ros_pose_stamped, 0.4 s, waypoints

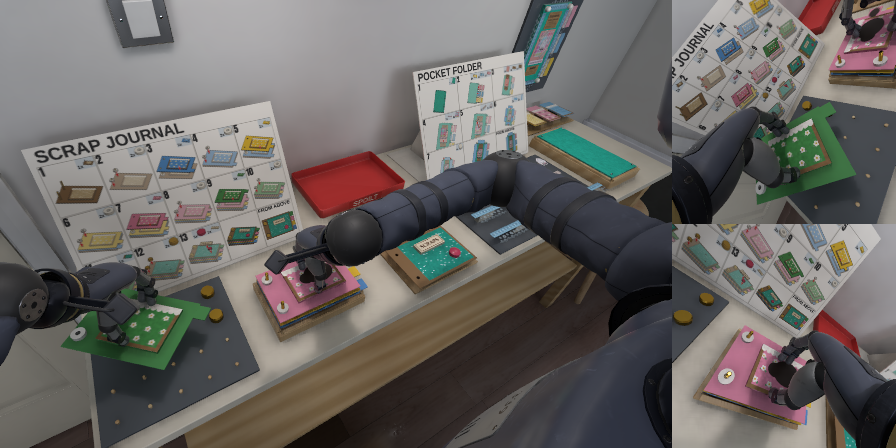R 475 10 68, 1 0 -100, 100 -9 1, 45, tips 15 16 125, 24 75 125, 6 78 125, -10 40 63, -21 40 57. L 508 300 94, 0 0 -100, -83 56 0, 57, tips 14 -11 125, 24 -81 126, 7 -85 125, -10 -43 56, -22 -41 51. Base. Camera 106 206 598, 61 -39 -69, -50 -86 6
right_pose: {position: {x: 0.4753, y: 0.0104, z: 0.0678}, orientation: {x: 0.739, y: 0.674, z: 0.003, w: 0.003}}
right_gripper: {position: 0.0453}
right_thumb: {thumb_x: 0.0148, thumb_y: 0.0158, thumb_z: 0.1246}
right_index: {index_x: 0.0237, index_y: 0.0745, index_z: 0.1254}
right_middle: {middle_x: 0.0063, middle_y: 0.0777, middle_z: 0.1248}
right_ring: {ring_x: -0.0096, ring_y: 0.0402, ring_z: 0.0629}
right_little: {little_x: -0.0214, little_y: 0.0395, little_z: 0.0566}
left_pose: {position: {x: 0.5083, y: 0.3003, z: 0.0942}, orientation: {x: 0.466, y: -0.885, z: 0.000, w: 0.001}}
left_gripper: {position: 0.0568}
left_thumb: {thumb_x: 0.0141, thumb_y: -0.0112, thumb_z: 0.1245}
left_index: {index_x: 0.0245, index_y: -0.0806, index_z: 0.1256}
left_middle: {middle_x: 0.0071, middle_y: -0.0854, middle_z: 0.1254}
left_ring: {ring_x: -0.0101, ring_y: -0.0433, ring_z: 0.0556}
left_little: {little_x: -0.0218, little_y: -0.0415, little_z: 0.0514}
base: {forward: 0.0000, left: 0.0000, turn_left: 0.000}

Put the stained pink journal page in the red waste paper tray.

right_pose: {position: {x: 0.4756, y: 0.0107, z: 0.0675}, orientation: {x: 0.739, y: 0.674, z: 0.004, w: 0.004}}
right_gripper: {position: 0.0337}
right_thumb: {thumb_x: 0.0154, thumb_y: 0.0246, thumb_z: 0.1235}
right_index: {index_x: 0.0237, index_y: 0.0695, index_z: 0.1253}
right_middle: {middle_x: 0.0063, middle_y: 0.0737, middle_z: 0.1248}
right_ring: {ring_x: -0.0096, ring_y: 0.0408, ring_z: 0.0624}
right_little: {little_x: -0.0211, little_y: 0.0395, little_z: 0.0572}
left_pose: {position: {x: 0.5089, y: 0.3004, z: 0.0941}, orientation: {x: 0.466, y: -0.885, z: 0.000, w: 0.001}}
left_gripper: {position: 0.0421}
left_thumb: {thumb_x: 0.0168, thumb_y: -0.0415, thumb_z: 0.1182}
left_index: {index_x: 0.0228, index_y: -0.0656, index_z: 0.1236}
left_middle: {middle_x: 0.0063, middle_y: -0.0701, middle_z: 0.1225}
left_ring: {ring_x: -0.0102, ring_y: -0.0436, ring_z: 0.0553}
left_little: {little_x: -0.0214, little_y: -0.0415, little_z: 0.0514}
